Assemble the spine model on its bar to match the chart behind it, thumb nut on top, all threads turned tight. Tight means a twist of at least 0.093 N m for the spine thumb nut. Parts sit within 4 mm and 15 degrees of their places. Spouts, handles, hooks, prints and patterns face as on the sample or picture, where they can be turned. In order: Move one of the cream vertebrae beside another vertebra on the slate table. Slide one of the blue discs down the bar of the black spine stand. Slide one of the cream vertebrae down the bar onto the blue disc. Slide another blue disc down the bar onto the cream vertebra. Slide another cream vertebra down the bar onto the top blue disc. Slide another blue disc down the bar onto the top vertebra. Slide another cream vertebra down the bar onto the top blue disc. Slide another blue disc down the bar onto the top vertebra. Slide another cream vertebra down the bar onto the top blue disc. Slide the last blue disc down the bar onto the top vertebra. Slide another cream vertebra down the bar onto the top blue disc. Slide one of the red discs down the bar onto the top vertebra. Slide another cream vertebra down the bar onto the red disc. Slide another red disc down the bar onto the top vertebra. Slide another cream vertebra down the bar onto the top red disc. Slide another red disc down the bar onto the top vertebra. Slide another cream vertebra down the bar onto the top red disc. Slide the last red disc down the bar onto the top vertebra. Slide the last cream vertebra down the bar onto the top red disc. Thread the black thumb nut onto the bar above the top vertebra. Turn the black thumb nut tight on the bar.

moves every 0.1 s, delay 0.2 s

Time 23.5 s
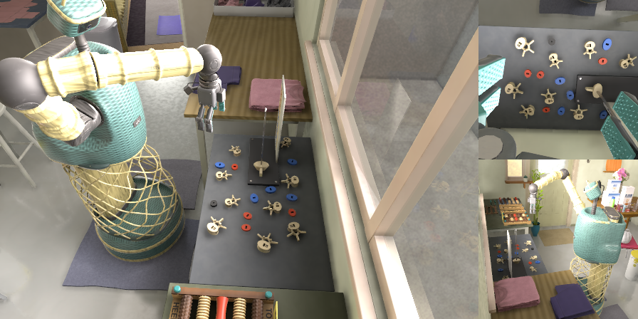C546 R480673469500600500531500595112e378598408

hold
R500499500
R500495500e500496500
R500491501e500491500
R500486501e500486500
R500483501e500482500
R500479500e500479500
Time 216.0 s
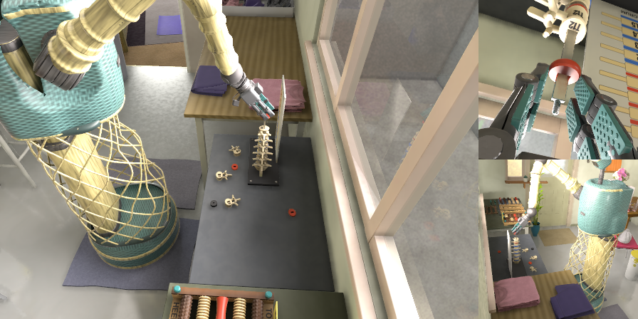C546 R533700514563577497505500600032e464549466

R499520501e511518498
R499512501e507512499
hold
R500501500
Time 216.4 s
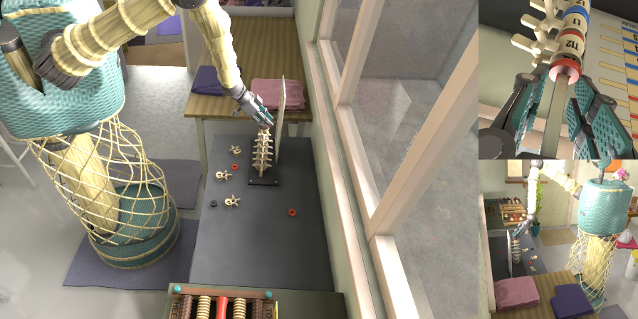C546 R533712514564577497505499600032e472562464

hold
hold
R500501501500500500515
hold
hold
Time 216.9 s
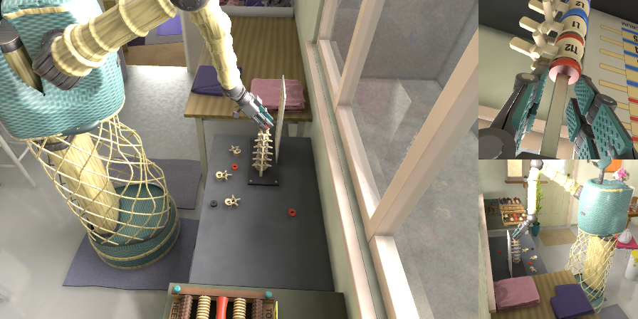C546 R533713514564577497505499600032e473563464

R500500500
R498498500
R490488500
R482478501
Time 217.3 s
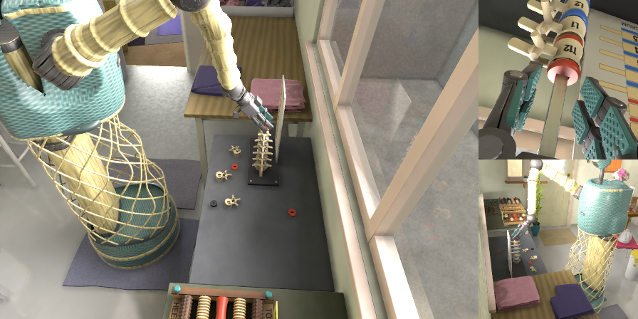C546 R533713515564577497505499600047e473563464

R478473501
R478475502
R482484504
R485496507499500501514
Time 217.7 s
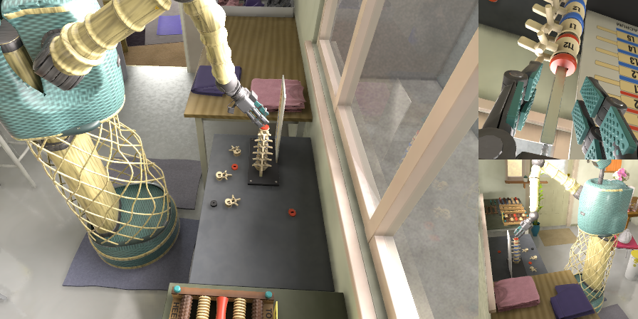C546 R527706515564577498505499600047e468556463

R483511513e507508508
R479523518500499500500e516521509
R477534518501498500500e521531512
R477542515500497500500e525540513
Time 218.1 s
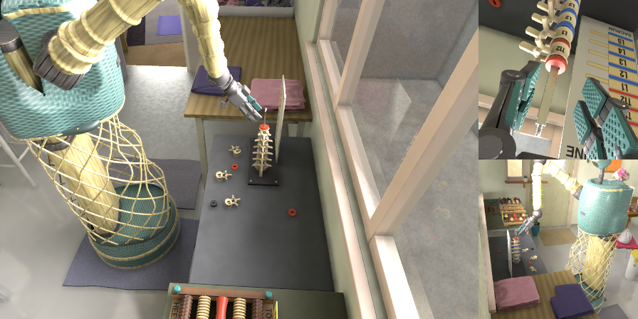C546 R520702517564577497505500600051e466553465

R478547509500497500500
R479548501500497500500
R479548492500497500500
R479546486500497500500e517547489
